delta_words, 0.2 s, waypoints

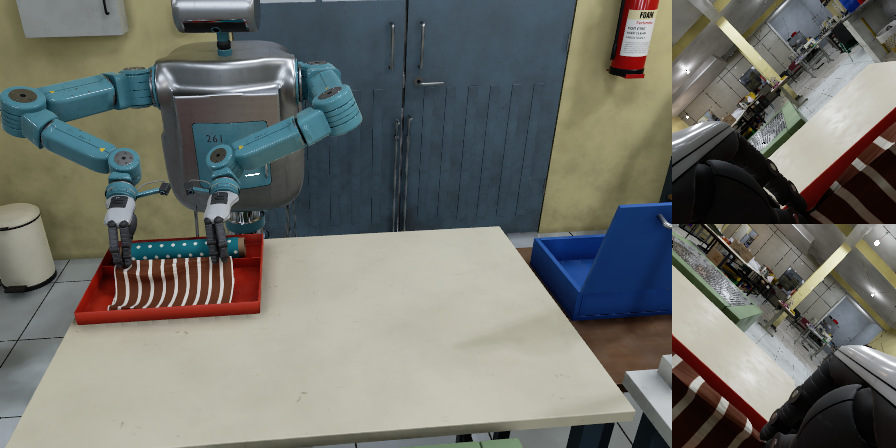R -446 601 1012, 3 92 -39, 9 -39 -91, 0, tips 12 40 124, 21 47 124, 5 51 126. L -257 604 1030, 3 92 -39, -8 39 92, 0, tips 14 -39 125, 21 -52 126, 2 -49 125. Base. Camera 685, -1 46 89, 100 2 0

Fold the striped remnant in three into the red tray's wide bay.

R left 2 down 25 away 25 tipnear 1t507533483i497481489m500489494 L left 2 down 23 away 25 tipnear 2t505463481i497524487m503512493 B500500500
